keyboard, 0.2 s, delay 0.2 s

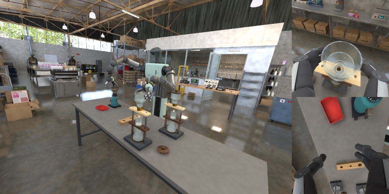R -424 308 1494, 1 100 1, 74 -1 67, 76, tips 0 -47 145, 23 46 146, 0 46 147, -23 101 131. L -24 238 912, -45 49 -75, -86 -2 50, 83, tips 0 53 145, 23 -45 147, 0 -48 146, -23 -78 145. Base. Camera 640, 2 25 97, 100 -7 0

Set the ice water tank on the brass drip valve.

L> f5 x15
